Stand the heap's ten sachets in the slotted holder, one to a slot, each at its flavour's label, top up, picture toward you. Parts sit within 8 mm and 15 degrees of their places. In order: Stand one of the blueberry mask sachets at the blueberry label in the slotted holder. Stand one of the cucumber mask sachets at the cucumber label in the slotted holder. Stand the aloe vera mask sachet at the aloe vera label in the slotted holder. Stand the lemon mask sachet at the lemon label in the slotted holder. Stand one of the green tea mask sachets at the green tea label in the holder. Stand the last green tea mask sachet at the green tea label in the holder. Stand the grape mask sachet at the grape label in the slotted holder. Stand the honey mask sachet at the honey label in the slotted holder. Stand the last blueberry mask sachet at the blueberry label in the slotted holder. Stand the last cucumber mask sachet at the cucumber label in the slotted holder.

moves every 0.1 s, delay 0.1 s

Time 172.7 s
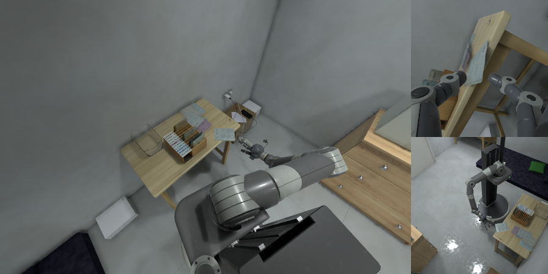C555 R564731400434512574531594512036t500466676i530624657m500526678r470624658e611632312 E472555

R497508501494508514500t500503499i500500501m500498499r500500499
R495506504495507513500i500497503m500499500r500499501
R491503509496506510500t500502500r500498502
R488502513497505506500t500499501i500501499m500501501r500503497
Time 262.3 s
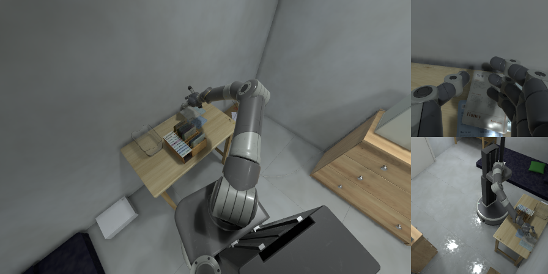C555 R462703469436563545559503580031t500472676i530526678m500526678r470525678e547606368 E472555

hold
hold
R500500500500500500500
hold
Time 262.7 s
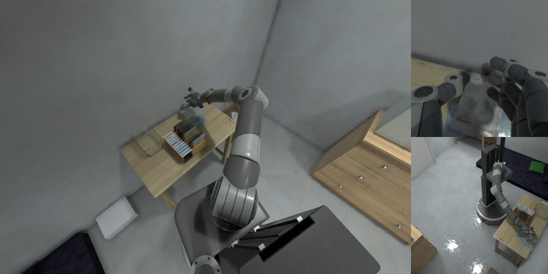C555 R462705471434561544556500583030t500472676i530526678m500526678r470525678e548608368 E472555

R500507504500501500500
R502519511500505500500
R502527515500507500500
R502527514500506500500
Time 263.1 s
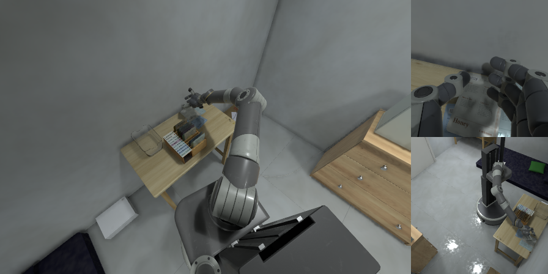C555 R463710474436561547559500581030t500472676i530526678m500526678r470525678e545615369 E472555

R502523510500504500500
R501520507501503500500
R500515503501502500500
R500509501
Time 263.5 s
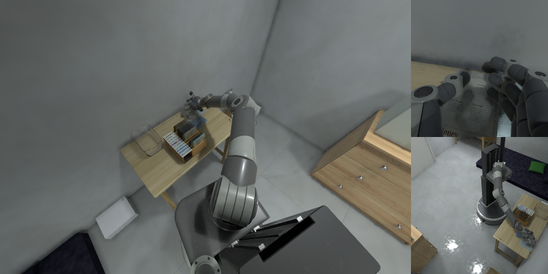C555 R463720478438561550563500577030t500472676i530526678m500526678r470525678e543624370 E472555

R500505500
R500503500
R500502500
hold
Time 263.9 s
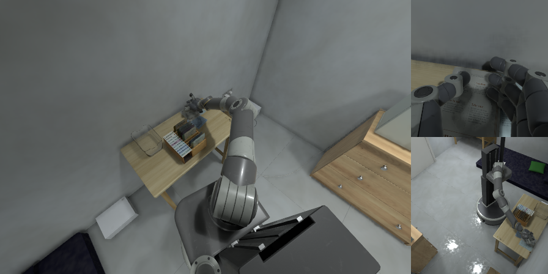C555 R463722478439560551564500577030t500472676i530526678m500526678r470525678e542625370 E472555

R502501499
R506500497
R510500495
R511500494
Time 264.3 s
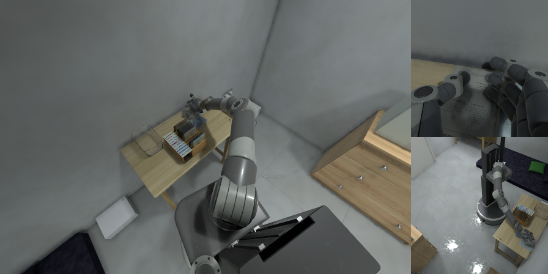C555 R465722477439560551564500577030t500472676i530526678m500526678r470525678e545625369 E472555

R508500496
R503500498
R501500500
hold
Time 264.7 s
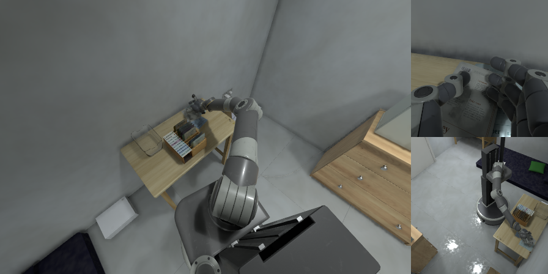C555 R468722476439560551564500577030t500472676i530526678m500526678r470525678e548624369 E472555

hold
R505500498
R510499495499500500500
R512499494r500501500
R511500494
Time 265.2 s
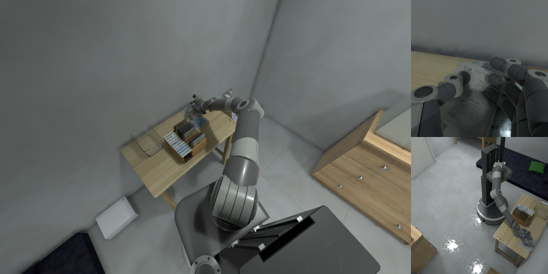C555 R471722475439561551564500577030t500472676i530526678m500526678r470525678e551623368 E472555

R511500495
R511500495
R512500495500500499500
R511500494r500499500
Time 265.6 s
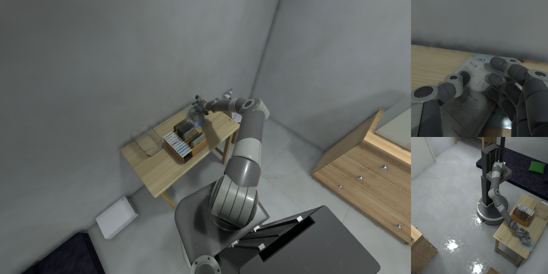C555 R476722473439561551564500577030t500472676i530526678m500526678r470526678e556622366 E472555

R511500494
R511500494
R511500494
R511500495
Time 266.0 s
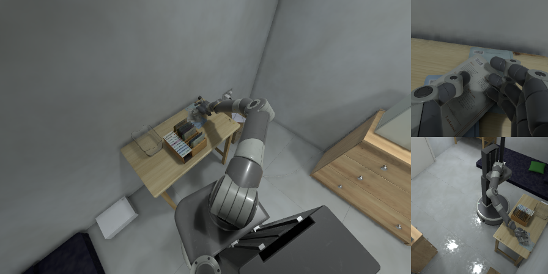C555 R481722470439561551564500577030t500472676i530526678m500526678r470525678e560621364 E472555

R511500494499499500500
R511500494
R512500495
R511500494
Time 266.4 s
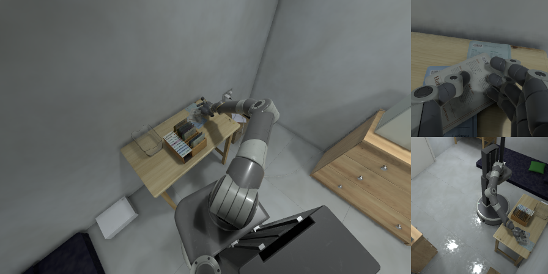C555 R486722467439562550563500577030t500472676i530526678m500526678r470525678e564620362 E472555

R511500494
R510500495
R507502496
R505504497
